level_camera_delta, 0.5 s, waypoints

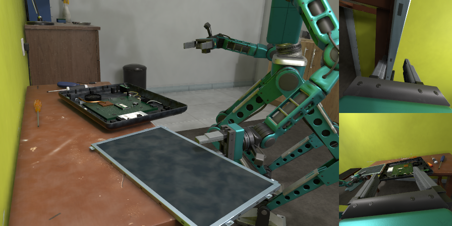R 124 122 1350, -68 7 -73, -73 7 68, 94. L 99 336 679, -94 8 -34, -6 -100 -5, 45. Camera 354, 1 33 94, 100 -4 0

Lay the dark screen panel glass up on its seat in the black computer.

R500500500 L501501500500500500516
